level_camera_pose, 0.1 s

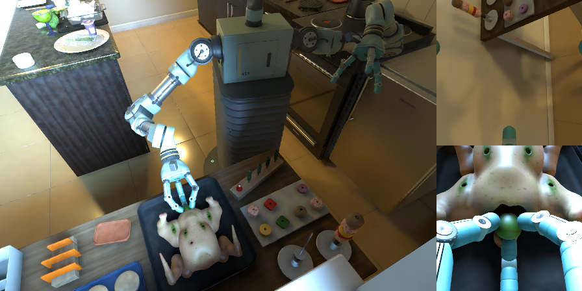R -125 684 376, 32 47 -82, -89 44 -9, 23, tips 0 -20 146, 16 9 146, -17 10 146. L 452 475 715, -34 58 -74, -71 36 61, 142, tips 0 82 147, 71 -41 147, -71 -41 147. Base. Camera 739, -3 74 68, 100 4 0
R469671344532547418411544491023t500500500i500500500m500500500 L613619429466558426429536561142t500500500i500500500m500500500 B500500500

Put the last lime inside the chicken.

R469671343532547418411544491008t500505498i493496497m507496497
